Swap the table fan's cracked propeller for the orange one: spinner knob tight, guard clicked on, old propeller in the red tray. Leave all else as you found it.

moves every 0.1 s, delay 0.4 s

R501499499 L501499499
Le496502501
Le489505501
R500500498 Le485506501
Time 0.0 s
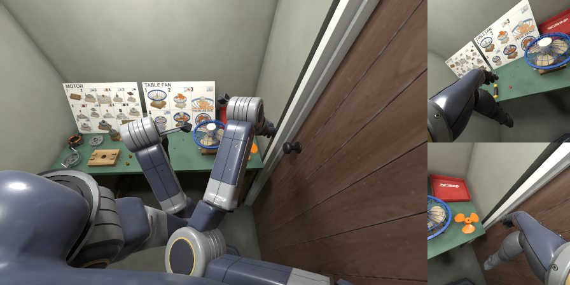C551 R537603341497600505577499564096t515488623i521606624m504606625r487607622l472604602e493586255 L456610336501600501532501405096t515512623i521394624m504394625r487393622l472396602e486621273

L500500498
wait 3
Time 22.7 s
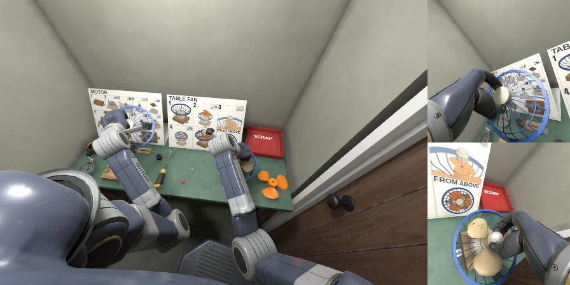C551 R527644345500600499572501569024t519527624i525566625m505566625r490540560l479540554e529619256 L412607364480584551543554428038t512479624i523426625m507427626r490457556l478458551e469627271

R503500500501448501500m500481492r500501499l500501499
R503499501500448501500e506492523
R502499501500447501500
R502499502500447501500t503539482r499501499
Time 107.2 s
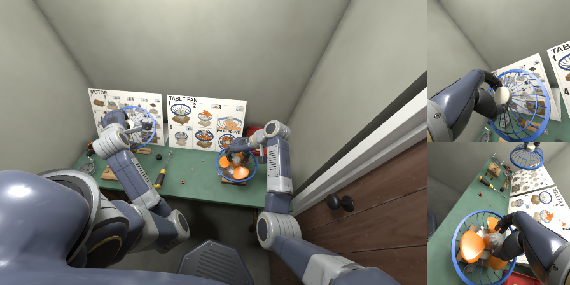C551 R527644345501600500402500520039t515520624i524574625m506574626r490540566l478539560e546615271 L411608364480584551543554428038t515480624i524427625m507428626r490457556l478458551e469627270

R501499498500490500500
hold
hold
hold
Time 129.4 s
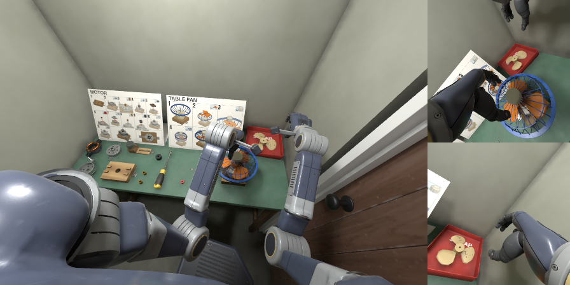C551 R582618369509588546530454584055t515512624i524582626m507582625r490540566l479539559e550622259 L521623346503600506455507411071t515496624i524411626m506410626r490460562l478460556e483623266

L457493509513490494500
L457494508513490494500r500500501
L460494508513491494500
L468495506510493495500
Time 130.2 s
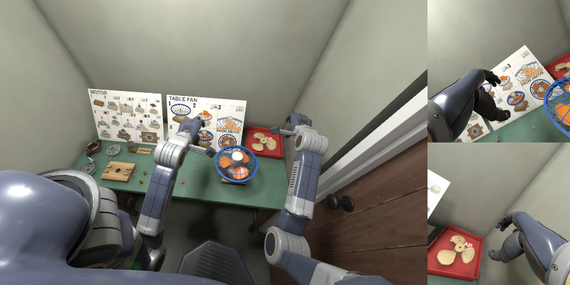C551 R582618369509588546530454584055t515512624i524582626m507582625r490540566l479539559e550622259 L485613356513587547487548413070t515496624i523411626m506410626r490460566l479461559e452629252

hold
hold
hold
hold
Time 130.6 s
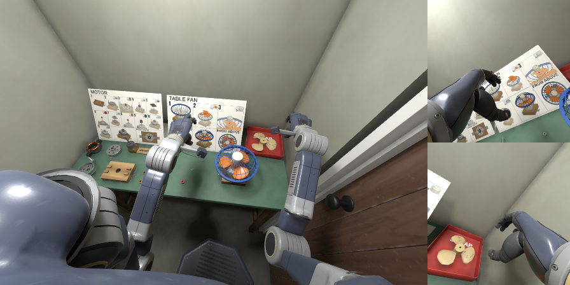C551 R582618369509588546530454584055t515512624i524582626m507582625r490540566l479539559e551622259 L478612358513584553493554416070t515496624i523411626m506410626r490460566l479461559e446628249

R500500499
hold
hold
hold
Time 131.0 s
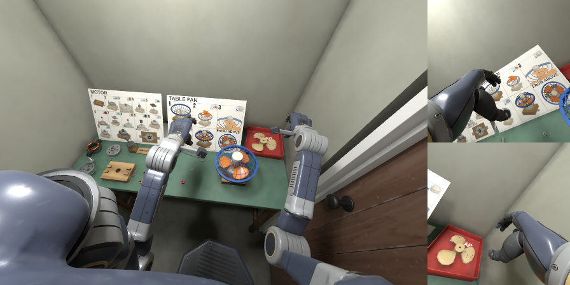C551 R582618369509588546530454584055t515512624i524582626m507582625r490540566l479539559e551622259 L478613358513584553493554416070t515496624i523411626m506410626r490460566l479461559e446628249

hold
hold
hold
hold
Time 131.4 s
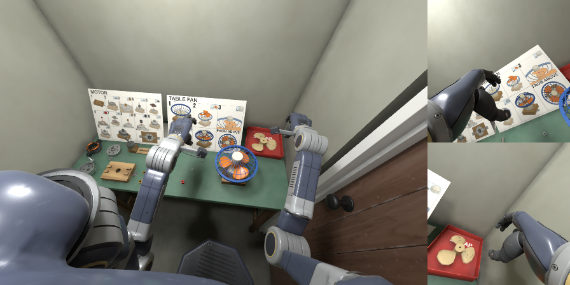C551 R582618369509588546530454584055t515512624i524582626m507582625r490540566l479539559e550622259 L478613358513584553492554416070t515496624i523411626m506410626r490460566l479461559e446628249

done
